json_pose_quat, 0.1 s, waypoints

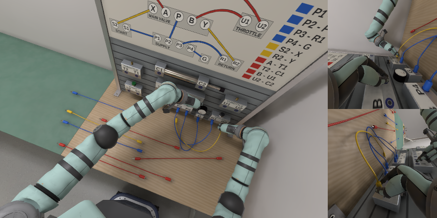R 683 -314 89, 55 -3 -83, -1 100 -5, 1, tips 12 32 104, 13 52 106, 6 38 53. L 693 -134 194, 56 -27 -78, 12 96 -24, 0, tips 12 -35 104, 15 -42 105, 5 -37 61. Base. Camera 256 -41 809, 50 7 -86, 31 -94 11
{"right": {"position": [0.683, -0.314, 0.089], "rotation": [0.289, -0.013, 0.957, -0.020], "gripper": 0.001, "thumb": [0.012, 0.032, 0.104], "index": [0.013, 0.052, 0.106], "middle": [0.006, 0.038, 0.053]}, "left": {"position": [0.693, -0.134, 0.194], "rotation": [0.299, 0.022, 0.944, -0.136], "gripper": 0.000, "thumb": [0.012, -0.035, 0.104], "index": [0.015, -0.042, 0.105], "middle": [0.005, -0.037, 0.061]}, "base": [0.000, 0.000, 0.000]}

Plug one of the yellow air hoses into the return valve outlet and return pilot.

{"right": {"position": [0.681, -0.314, 0.090], "gripper": 0.000, "thumb": [0.012, 0.047, 0.098], "index": [0.016, 0.035, 0.100]}, "left": {"position": [0.692, -0.134, 0.194], "rotation": [0.299, 0.017, 0.945, -0.133], "thumb": [0.013, -0.038, 0.103], "index": [0.015, -0.037, 0.104], "middle": [0.005, -0.037, 0.057]}, "base": [0.000, -0.001, 0.000]}
